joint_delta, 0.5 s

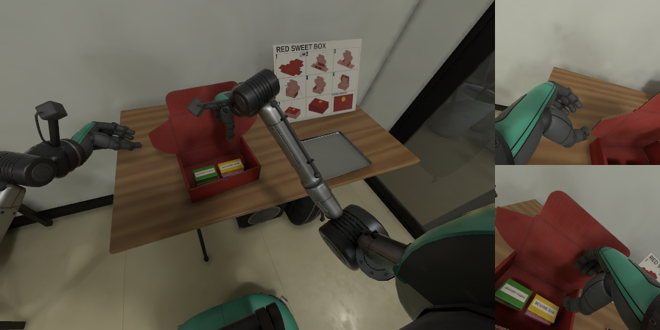R joints 35 15 -20 115 9 -89 21, 565 -128 889, 15 1 -99, 99 8 15, 54, tips 15 12 125, 21 82 126, 4 81 126, -12 82 122, -27 84 109. L joints 27 32 -20 108 37 -50 68, 601 113 873, 26 -76 -59, -94 -34 2, 36, tips 15 -21 124, 21 -72 125, 4 -72 125, -12 -73 122, -28 -75 109. Torso joints 203. Base. Head -20 41. Camera 153 -28 1245, 58 -25 -77, -33 -94 6

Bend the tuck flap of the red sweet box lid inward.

R563488499525455566507500t500500500i500500500m500500500r500499500l500499500 L500500500500500500500501t500499500i500500500m500500500l500500500
